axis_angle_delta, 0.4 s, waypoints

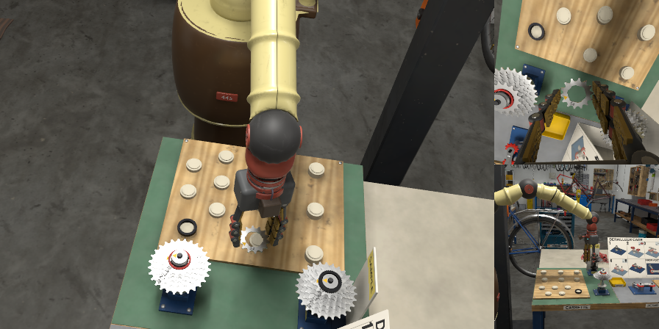R 766 102 154, 0 1 -100, -35 94 1, 58. Base. Camera 1315 48 1023, -64 2 -77, -8 99 10

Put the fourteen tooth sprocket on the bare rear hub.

position: 4.3 -9.9 3.1; rotation: -0.01 -0.01 -1.00 22.4; gripper: 5.1
base: 0.0 0.0 0.0
